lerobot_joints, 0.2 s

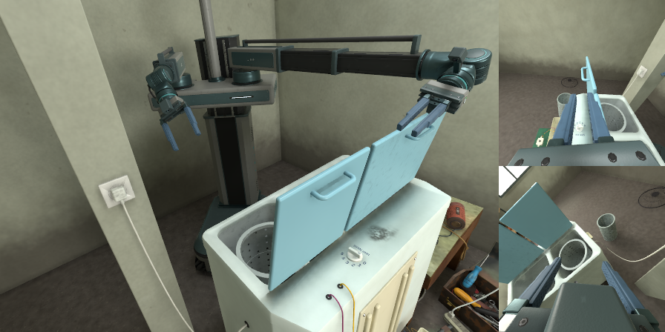R joints -15 3 25 23 -46 9, 606 51 1063, 59 45 -67, 11 -86 -49, 80. L joints 48 221 221 69 -97 99, 763 623 1135, 60 -71 -36, -70 -69 19, 20. Torso joints 732. Camera 1334 378 1368, -86 -16 -48, -13 99 -10
{"right_j1.pos": -15.1, "right_j2.pos": 3.3, "right_j3.pos": 25.5, "right_j4.pos": 23.2, "right_j5.pos": -46.2, "right_j6.pos": 9.3, "right_grip.pos": 100, "left_j1.pos": 47.6, "left_j2.pos": 220.9, "left_j3.pos": 220.9, "left_j4.pos": 68.9, "left_j5.pos": -96.7, "left_j6.pos": 99.3, "left_grip.pos": 25, "t1.pos": 732.3}

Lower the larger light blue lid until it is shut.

{"right_j1.pos": -15.1, "right_j2.pos": 3.4, "right_j3.pos": 25.6, "right_j4.pos": 23.1, "right_j5.pos": -46.2, "right_j6.pos": 9.4, "right_grip.pos": 100, "left_j1.pos": 51.4, "left_j2.pos": 223.4, "left_j3.pos": 223.4, "left_j4.pos": 68.5, "left_j5.pos": -100.4, "left_j6.pos": 97.8, "left_grip.pos": 25, "t1.pos": 732.3}
